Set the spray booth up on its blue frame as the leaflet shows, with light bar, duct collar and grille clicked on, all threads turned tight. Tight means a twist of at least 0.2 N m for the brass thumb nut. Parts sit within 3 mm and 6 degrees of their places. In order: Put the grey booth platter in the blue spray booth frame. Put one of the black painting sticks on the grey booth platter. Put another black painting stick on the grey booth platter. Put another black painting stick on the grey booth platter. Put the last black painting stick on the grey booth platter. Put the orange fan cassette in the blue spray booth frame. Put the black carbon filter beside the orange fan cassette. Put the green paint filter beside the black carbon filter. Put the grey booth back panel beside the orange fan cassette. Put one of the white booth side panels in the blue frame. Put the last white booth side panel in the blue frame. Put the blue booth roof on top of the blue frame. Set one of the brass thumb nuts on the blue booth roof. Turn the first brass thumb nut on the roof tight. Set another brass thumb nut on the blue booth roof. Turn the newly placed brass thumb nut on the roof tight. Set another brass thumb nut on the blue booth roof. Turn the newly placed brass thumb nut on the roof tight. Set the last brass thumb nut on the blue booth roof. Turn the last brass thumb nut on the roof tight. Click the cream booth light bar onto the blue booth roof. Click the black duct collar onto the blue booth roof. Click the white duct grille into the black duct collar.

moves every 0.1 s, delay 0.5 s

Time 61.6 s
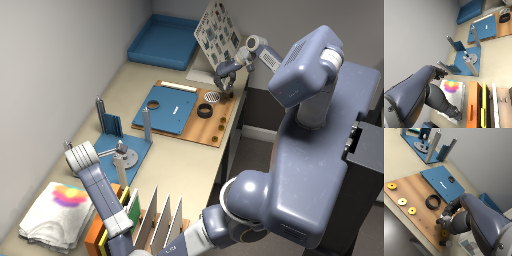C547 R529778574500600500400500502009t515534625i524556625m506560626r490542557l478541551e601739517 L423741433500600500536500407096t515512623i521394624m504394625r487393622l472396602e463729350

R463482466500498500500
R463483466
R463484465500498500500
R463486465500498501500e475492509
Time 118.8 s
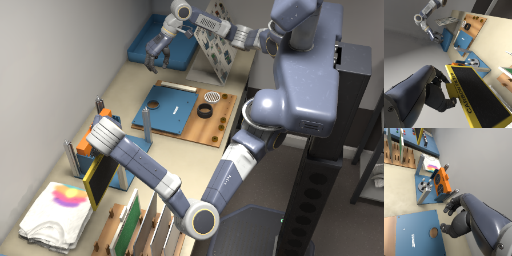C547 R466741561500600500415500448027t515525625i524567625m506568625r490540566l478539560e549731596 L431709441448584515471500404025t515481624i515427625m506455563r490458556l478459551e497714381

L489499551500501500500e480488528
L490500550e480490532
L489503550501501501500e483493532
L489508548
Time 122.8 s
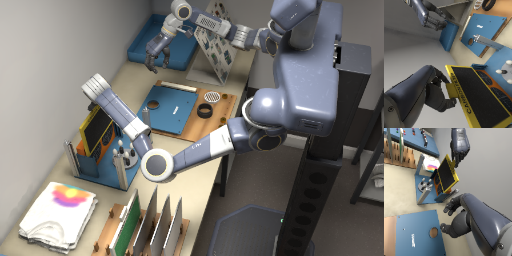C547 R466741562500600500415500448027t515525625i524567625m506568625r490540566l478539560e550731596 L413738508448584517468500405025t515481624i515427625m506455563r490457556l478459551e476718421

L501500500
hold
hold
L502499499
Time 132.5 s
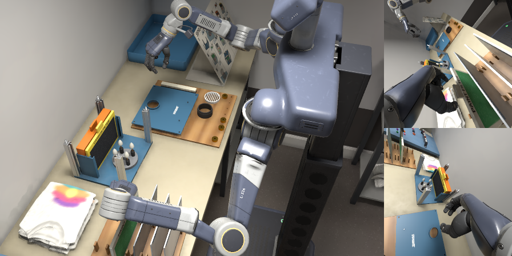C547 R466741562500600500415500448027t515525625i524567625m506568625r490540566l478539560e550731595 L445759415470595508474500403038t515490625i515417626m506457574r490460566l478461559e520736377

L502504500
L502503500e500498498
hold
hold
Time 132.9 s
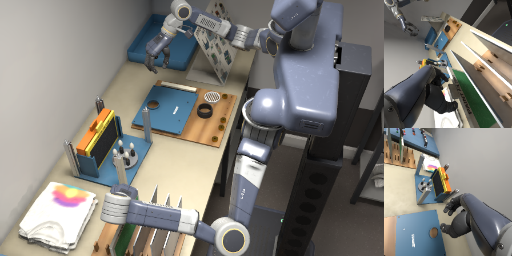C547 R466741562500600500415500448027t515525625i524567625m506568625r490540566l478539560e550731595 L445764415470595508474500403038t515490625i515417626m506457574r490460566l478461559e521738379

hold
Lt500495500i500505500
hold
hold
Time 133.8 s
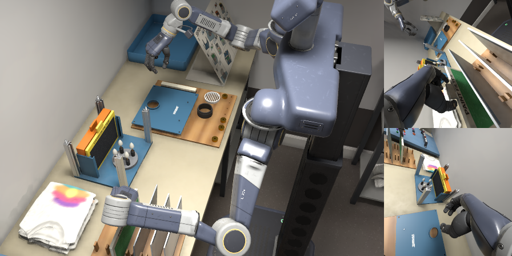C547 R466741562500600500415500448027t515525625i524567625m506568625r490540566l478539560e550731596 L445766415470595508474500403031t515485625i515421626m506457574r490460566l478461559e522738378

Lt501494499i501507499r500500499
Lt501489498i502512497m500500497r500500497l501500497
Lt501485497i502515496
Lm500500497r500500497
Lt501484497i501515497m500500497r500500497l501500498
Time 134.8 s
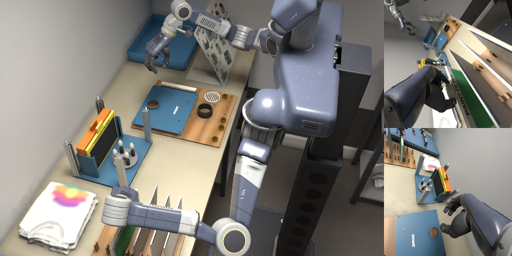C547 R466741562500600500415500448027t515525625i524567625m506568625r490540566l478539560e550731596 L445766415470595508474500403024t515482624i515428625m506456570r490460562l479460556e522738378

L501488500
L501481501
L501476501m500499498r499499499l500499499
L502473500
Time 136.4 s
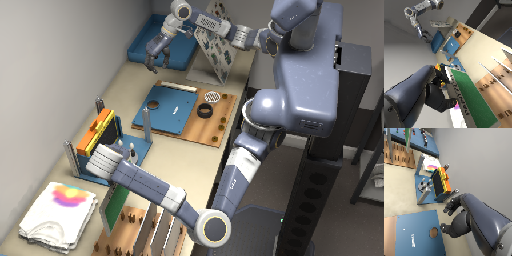C547 R466741562500600500415500448027t515525625i524567625m506568625r490540566l478539560e549731596 L440728430470595508473500404025t514482625i515428625m506455562r490458556l478459551e504718377

L488482546
L488491547500501500500
L487498548
L487504548500501501500e481492531
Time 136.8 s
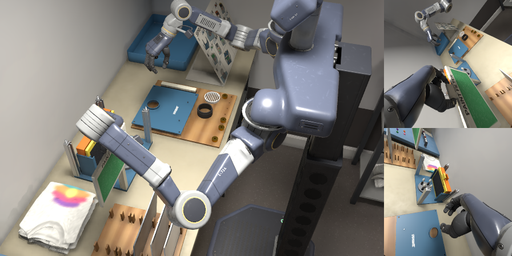C547 R466741562500600500415500448027t515525625i524567625m506568625r490540566l478539560e550731596 L436712445471595508473500404025t514482625i515428625m506455562r490458556l478459551e492707384

L488510548
L488514546
L488519545501501501500
L488521544
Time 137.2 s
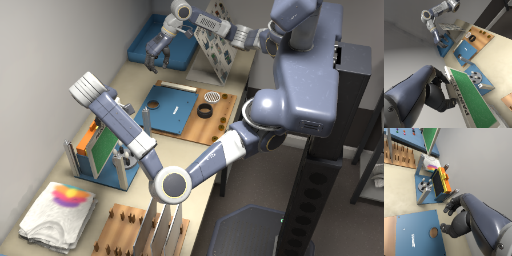C547 R466741562500600500415500448027t515525625i524567625m506568625r490540566l478539560e549731596 L430707466471595509471500404025t514482625i515428625m506455562r490458556l478459551e481700396

L489522543e490502534
L490521537500501500500e494502530
L493520528e495503526
L496521517
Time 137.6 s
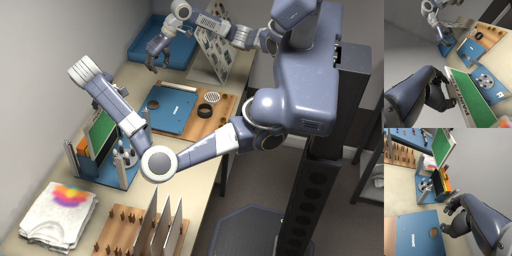C547 R466741562500600500415500448027t515525625i524567625m506568625r490540566l478539560e550731595 L424713488471595509470500405025t514482625i515428625m506455562r490458556l478459551e475700411

L499523507
L501522500
L501516498
L501510499
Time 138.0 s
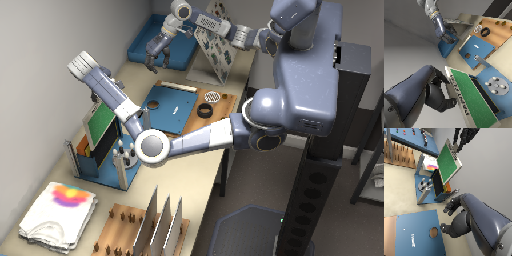C547 R466741562500600500415500448027t515525625i524567625m506568625r490540566l478539560e550731596 L419723505471595509468500405025t514482625i515428625m506455562r490458556l478459551e472701424

L501505499
L501503499500500501500
hold
hold
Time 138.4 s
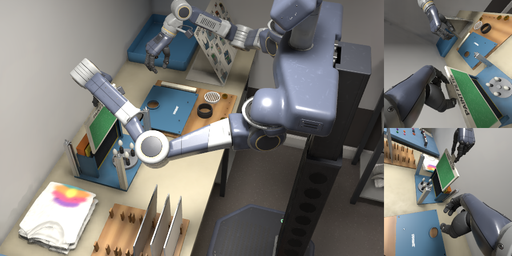C547 R466741562500600500415500448027t515525625i524567625m506568625r490540566l478539560e550731596 L419732506471595510468500405025t514482625i515428625m506455562r490458556l478459551e472706425

hold
hold
hold
hold
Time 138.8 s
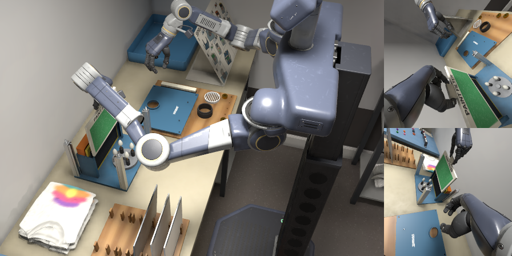C547 R466741562500600500415500448027t515525625i524567625m506568625r490540566l478539560e550731596 L419734507470595510468500405025t514482625i515428625m506455562r490458556l478459551e473707424

hold
hold
hold
L502499499
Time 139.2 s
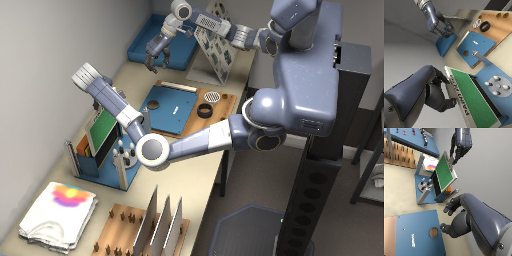C547 R466741562500600500415500448027t515525625i524567625m506568625r490540566l478539560e550731596 L419734506470595510468500405025t514482625i515428625m506455562r490458556l478459551e473707424

hold
hold
hold
L500500499
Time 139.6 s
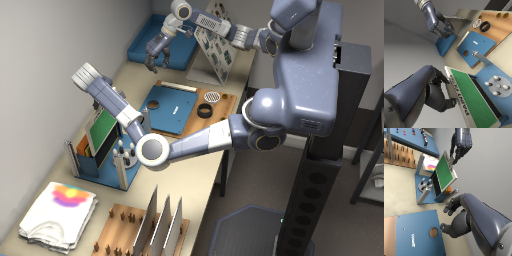C547 R466741562500600500415500448027t515525625i524567625m506568625r490540566l478539560e550731596 L419734506470595510468500405025t514482625i515428625m506455562r490458556l478459551e473707424

L499502500
L498502501
L498502501500499500500
L498501501
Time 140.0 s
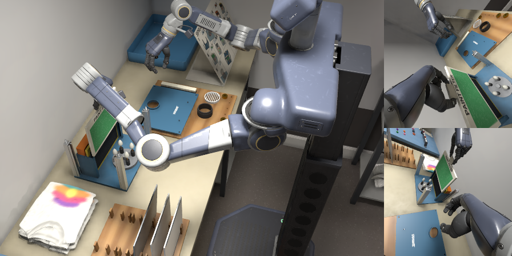C547 R466741562500600500415500448027t515525625i524567625m506568625r490540566l478539560e550731596 L419734506470595510468500405025t514482625i515428625m506455562r490458556l478459551e473707424

L499501500
L500501500
L500501500
hold
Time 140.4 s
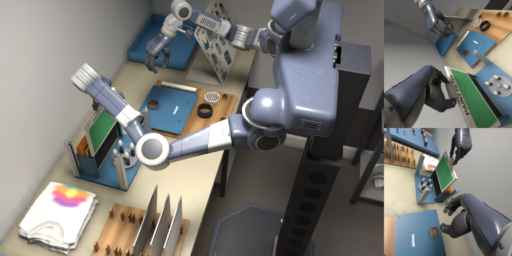C547 R466741562500600500415500448027t515525625i524567625m506568625r490540566l478539560e550731596 L417735507470595509469500405025t514482625i515428625m506455562r490458556l478459551e472708425

L501501499
L501503499
L501504499
L502504499
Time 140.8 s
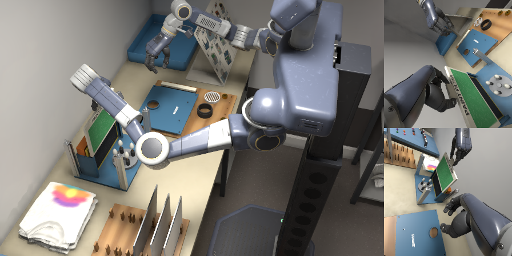C547 R466741562500600500415500448027t515525625i524567625m506568625r490540566l478539560e550731596 L417736507470595509469500405025t514482625i515428625m506455562r490458556l478459551e472708426

L502504500
L501504500
L501504499
L502504499
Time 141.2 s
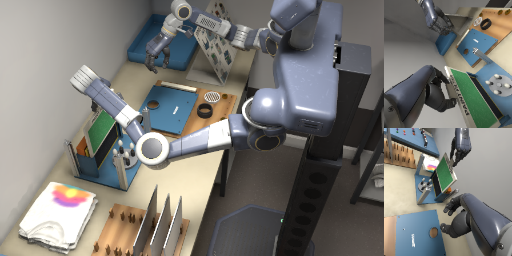C547 R466741562500600500415500448027t515525625i524567625m506568625r490540566l478539560e550731596 L416738507470595509469500405025t514482625i515428625m506455562r490458556l478459551e473708426

L502504499
hold
L501500499
hold
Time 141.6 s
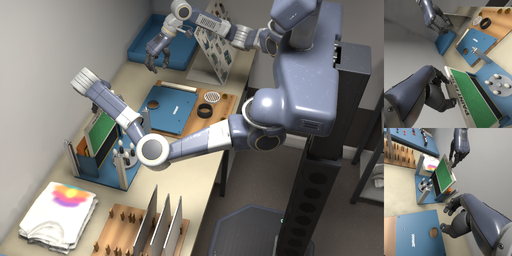C547 R466741562500600500415500448027t515525625i524567625m506568625r490540566l478539560e550731596 L416740507470595509469500405025t514482625i515428625m506455562r490458556l478459551e473710426

hold
hold
L501506499
L501514499e501504500
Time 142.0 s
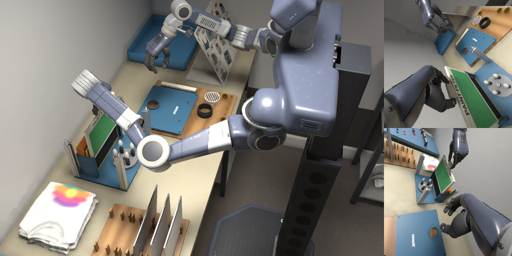C547 R466741562500600500415500448027t515525625i524567625m506568625r490540566l478539560e550731596 L416741507470595509469500405025t514482625i515428625m506455562r490458556l478459551e473711426

L501521499
L501525499
L502529500
L502529500
L502526499
L502522499499500500500
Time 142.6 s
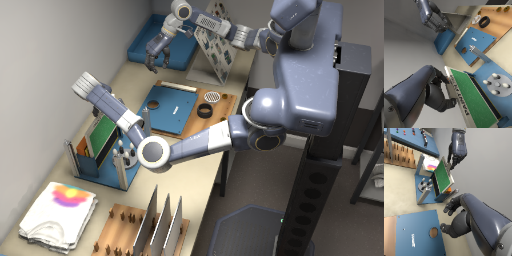C547 R466741562500600500415500448027t515525625i524567625m506568625r490540566l478539560e550731596 L416745507470595509469500405025t514482625i515428625m506455562r490458556l478459551e474713426

L502516499
L502510499
L502506499e500500501
L502503499
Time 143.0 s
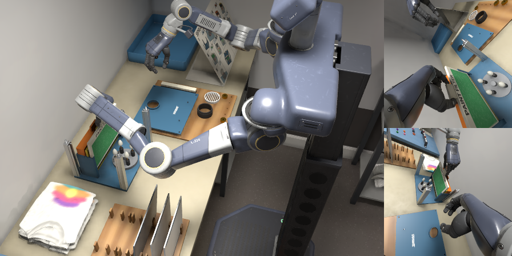C547 R466741562500600500415500448027t515525625i524567625m506568625r490540566l478539560e550731596 L416758507470595509469500405025t514482625i515428625m506455562r490458556l478459551e476720426

L501501499
hold
L502499499
hold
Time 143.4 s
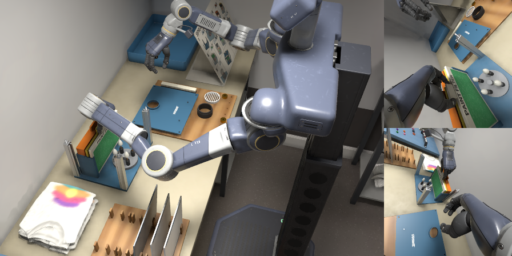C547 R466741562500600500415500448027t515525625i524567625m506568625r490540566l478539560e550731596 L416765507470595508469499405025t514482625i514428625m506455562r490458556l478459551e476722427

hold
Lt501492499i502508499
Lt500499500i500500501
Lt500502500i500499500
Lt500503500i500498500
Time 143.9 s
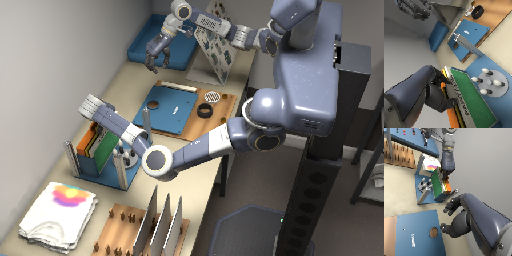C547 R466741562500600500415500448027t515525625i524567625m506568625r490540566l478539560e550731596 L416766507470595508469499405026t514482625i514427626m506455562r490458556l478459551e476721426

Lt500504500i500497499
Lt501507500i500492500m500501503r500501502l500501501
Lt501504500m500501506r500503503l500501504
Lr500501506l500501503
Lt501500500i501498500m500500506r500500504l501501505
Lm500500506r500500503l501501504
Lr500500502l501501504
Lr500500502l500500502
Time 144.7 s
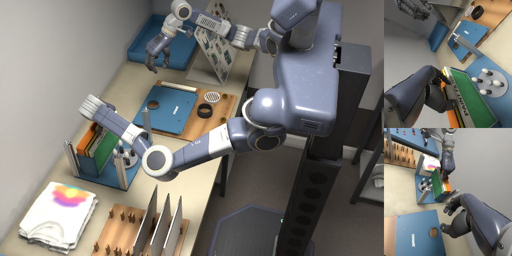C547 R466741562500600500415500448027t515525625i524567625m506568625r490540566l478539560e550731596 L417766507470595508469499405035t514488625i514421626m506456564r490459557l478459552e476722426

Lm500500501r500500502
Lr500500502l500500501
hold
L501495499r500500501
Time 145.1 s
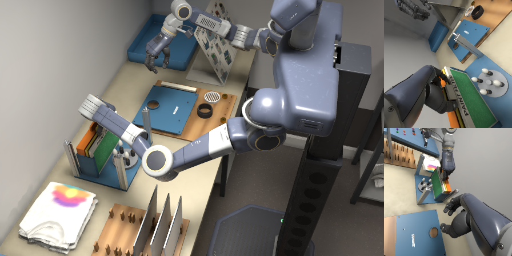C547 R466741562500600500415500448027t515525625i524567625m506568625r490540566l478539560e550731596 L417766507470595508469499405037t515489625i515417626m506457572r490460563l479461558e476721426

L501488499
L501484499
L502485499
L502489499
L501493500
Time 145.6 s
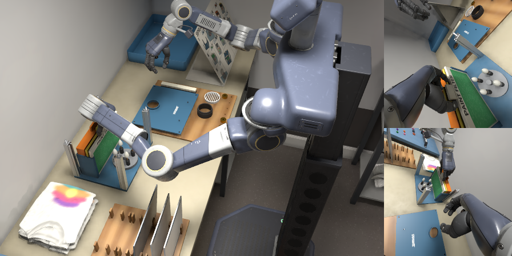C547 R466741562500600500415500448027t515525625i524567625m506568625r490540566l478539560e550731596 L417765507470595508469499405037t515489625i515417626m506457574r490460566l479461560e476721426

L500495500
hold
hold
L502500499
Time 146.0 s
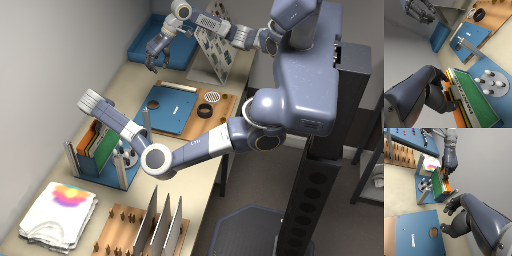C547 R466741562500600500415500448027t515525625i524567625m506568625r490540566l478539560e550731596 L417759507470595508469499405037t515489625i515417626m506457574r490460566l479461560e475719426

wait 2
Li500499500m500500501
Lt500505501i502493501m499499512
Lt500513501i505485501m498488533
Lt500519499i506481499m499458547
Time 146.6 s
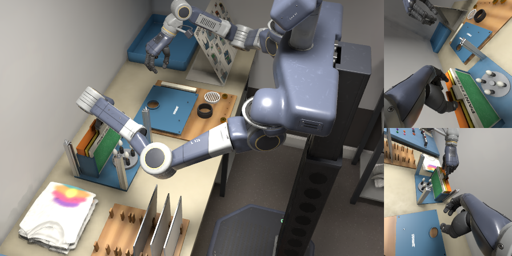C547 R466741562500600500415500448027t515525625i524567625m506568625r490540566l478539560e550731596 L417758507470595508469499405037t515489625i515417626m506457574r490460566l479461560e475718426

Lt500517497i506486497m501445535
Lm502456517
Lm501474502
hold
hold
